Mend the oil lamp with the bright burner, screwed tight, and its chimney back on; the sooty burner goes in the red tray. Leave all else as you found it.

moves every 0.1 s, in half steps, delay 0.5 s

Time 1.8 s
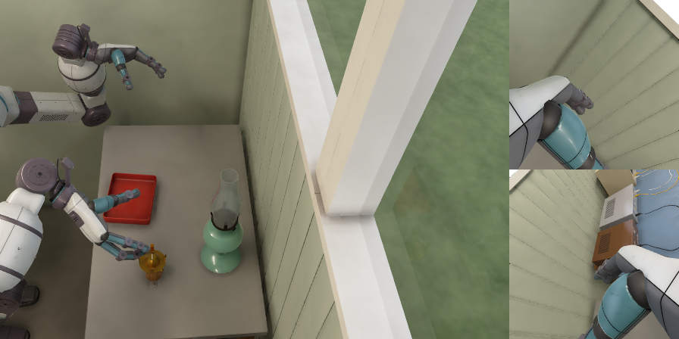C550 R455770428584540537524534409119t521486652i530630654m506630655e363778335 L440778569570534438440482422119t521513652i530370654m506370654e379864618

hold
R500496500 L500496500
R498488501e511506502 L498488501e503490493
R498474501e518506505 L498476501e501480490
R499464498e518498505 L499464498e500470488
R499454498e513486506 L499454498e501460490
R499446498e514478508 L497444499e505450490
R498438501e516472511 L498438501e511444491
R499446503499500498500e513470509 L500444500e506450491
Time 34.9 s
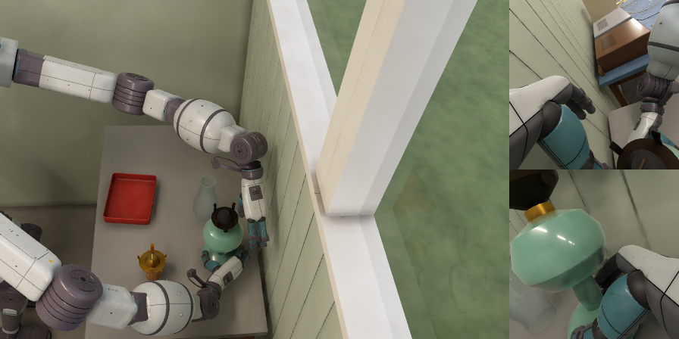C550 R510879475478549584593485534081t530508654i530604655m509616654e422787383 L529826462499600497466503594098t521502653i530384655m505384655e433785554

L440512517
L436514500
L452510492
L479506492
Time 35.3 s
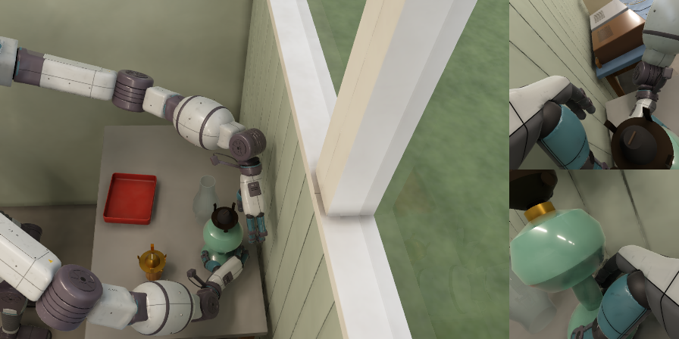C550 R510879475478549584593485533081t530508654i530604655m509616654e422787383 L525828473501600500466500594096t521500653i530384655m505384655e430789568

hold
hold
hold
L503504501
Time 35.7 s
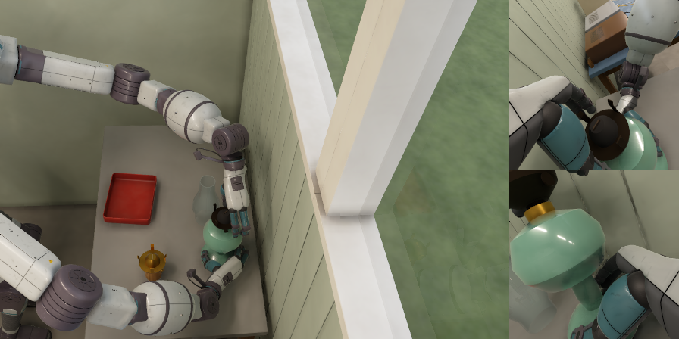C550 R510879475478549584593485533081t530508654i530604655m509616654e422787383 L512830475501600500466500594096t521500653i530384655m505384655e426794578

Lt500498500i500502500m500502500
Lt500495500i500505500m500505500
L504502500t500492500i500509500m500508500
Lt500490500i500510500m500510500
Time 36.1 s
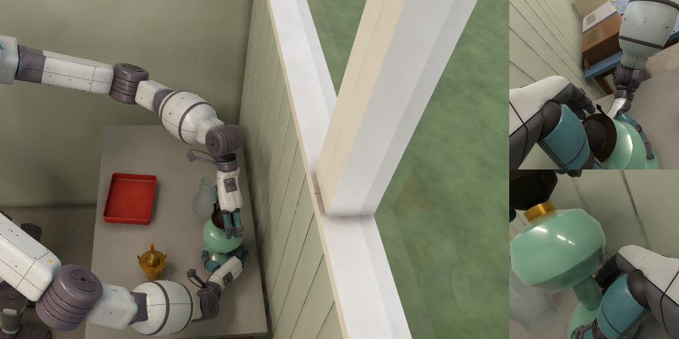C550 R510879475478549584593485533081t530508654i530604655m509616654e422787383 L510830475500600500466500594096t521500653i530384655m505384655e426794578

Lt500489500i500511500m500511500
Lt500501500i500511500m500511500
Lt500498500i500502500m500499500
Lt500492500i500504500m500498499
Lt501484500i500507500m500499499
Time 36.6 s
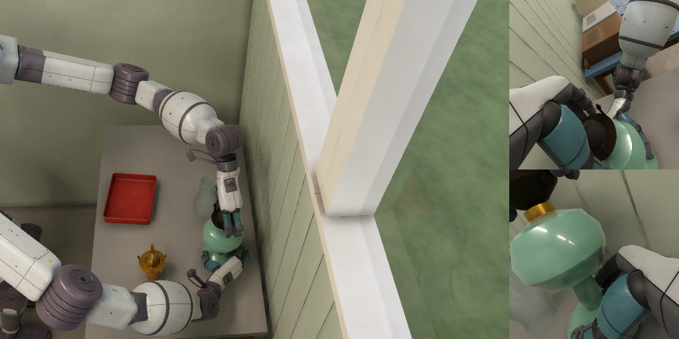C550 R510879475478549584593485533081t530508654i530604655m509616654e422787383 L510830475500600500466500594083t521494653i530391655m505390655e426794578

Lt501483500i500509500m501503500
Lt501483500i500512500m501504500
Lt501484499i499513499
hold
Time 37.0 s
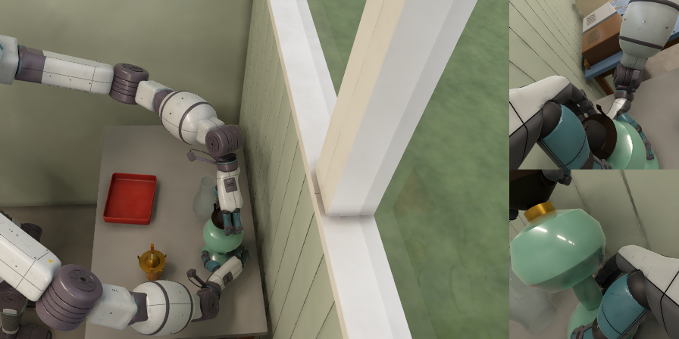C550 R510879475478549584593485533081t530508654i530604655m509616654e422787383 L510830475500600500466500594076t521493653i530395655m505398655e426794578

hold
hold
hold
L504504500500496500500
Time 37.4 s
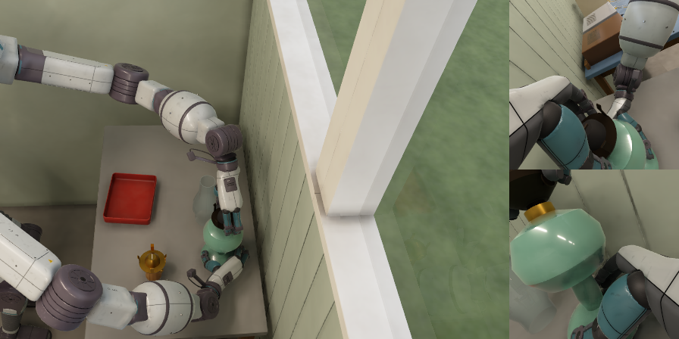C550 R510879475478549584593485533081t530508654i530604655m509616654e422787383 L510830475500600500466500594073t521490653i530395655m506399654e426795578

L504504500500482500500
L504504500501464502500
L504504500501442502500e488518515
L503504501500426500500
L503502501502416499500
L503502498502410499500
L503504498502408499500
